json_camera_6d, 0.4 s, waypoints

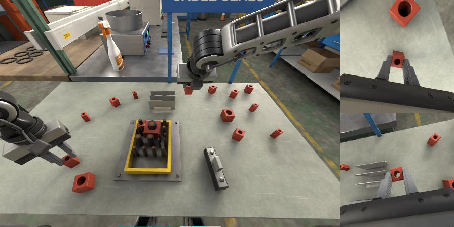R 74 -111 459, -3 10 99, 100 -4 3, 26. L -330 139 377, 8 72 69, -72 52 -46, 26. Base. Head 0 49. Camera 420, 0 -66 -75
{"right": {"position": [0.074, -0.111, 0.459], "rotation": [-0.040, -0.994, 0.099, 0.999, -0.038, 0.031], "gripper": 0.026}, "left": {"position": [-0.330, 0.139, 0.377], "rotation": [0.690, 0.458, -0.561, -0.719, 0.524, -0.456], "gripper": 0.026}, "base": [0.000, 0.000, 0.000], "head": [0.001, 0.850]}

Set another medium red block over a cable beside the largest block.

{"right": {"position": [-0.022, -0.010, 0.397], "rotation": [0.011, -0.995, 0.100, 1.000, 0.011, -0.005], "gripper": 0.019}, "left": {"position": [-0.330, 0.139, 0.377], "rotation": [0.690, 0.458, -0.561, -0.719, 0.525, -0.455], "gripper": 0.019}, "base": [0.000, 0.000, 0.000], "head": [0.001, 0.849]}
